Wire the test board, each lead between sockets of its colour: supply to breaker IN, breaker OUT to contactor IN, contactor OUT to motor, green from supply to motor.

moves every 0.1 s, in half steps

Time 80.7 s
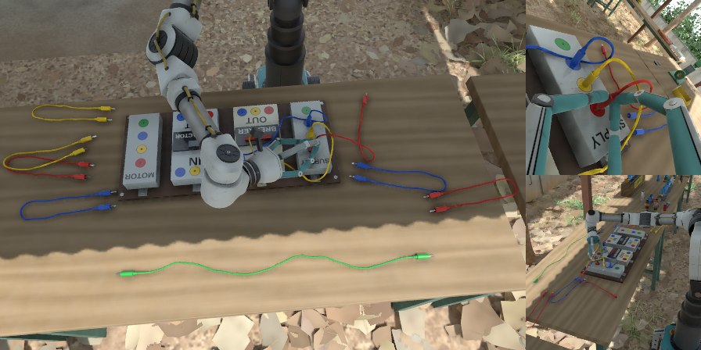C564 R526703372576536554563479425006t500486699i506505698m496504698e439667419

R505480510479508536500t500496501i510503501m488505502e448456502
R509470513464512561500t500496501i511504502m488505502
R513462519454516582500t500496501i510503502
R518462523445518596500t500499500i503501500m498501500
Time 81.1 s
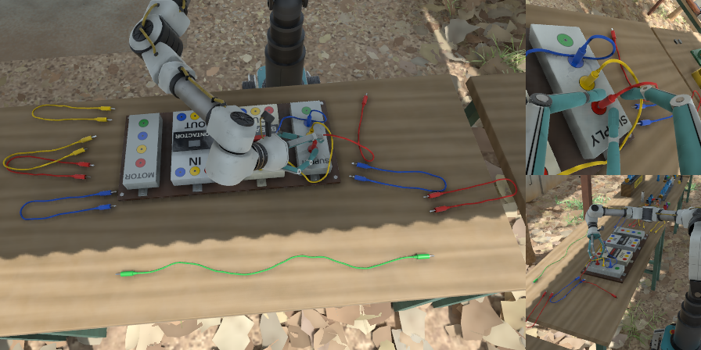C564 R526702372566561544564485425024t500482700i516509700m484509700e430658419

R520466525441520603500i499500500
R522472524441518599500
R524480520445518592500
R521486516453516576500
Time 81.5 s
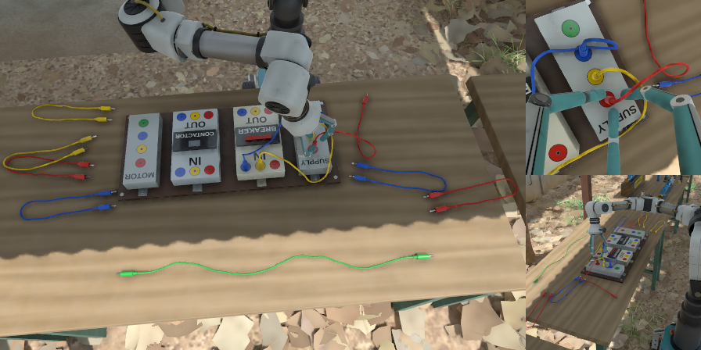C564 R526700374526595516562497421023t500482699i515509700m484509699e434641416

R515492511464512559500t500502500i498498500m502499500
R509494507477508538500t500505500i496497500m504497500e547460489
hold
Rt500502499i497498499m502498499
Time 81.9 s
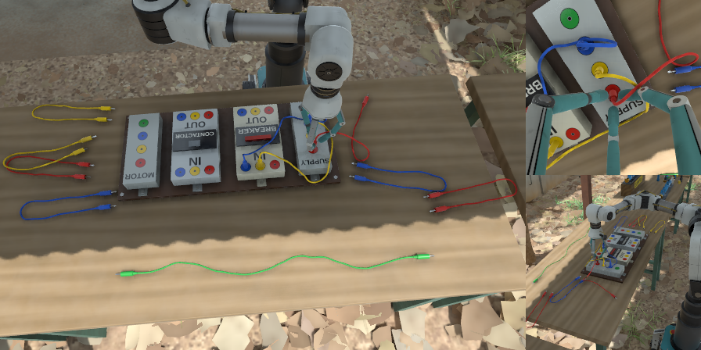C564 R526699374501600501558500418015t500486699i512507700m488507699e443633413

Rt500507498i490494497m509495497
Rt500503499i496498499m503498499
Rt500507498i491495497m509495497
Rt500497502i505503502m496503502
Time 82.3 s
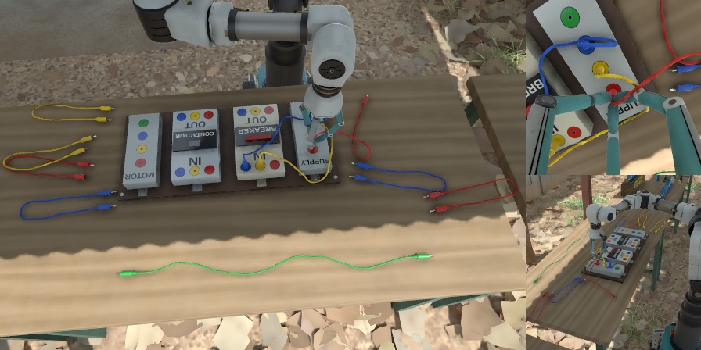C564 R526699374500600500558500418004t500491698i506504698m493504698e443632413

Rt500497501i502501501m498502501
Rt500504499i494496498m506497498
Rt500512496i483490493m515491494
Rt500515494i480489491m518489492
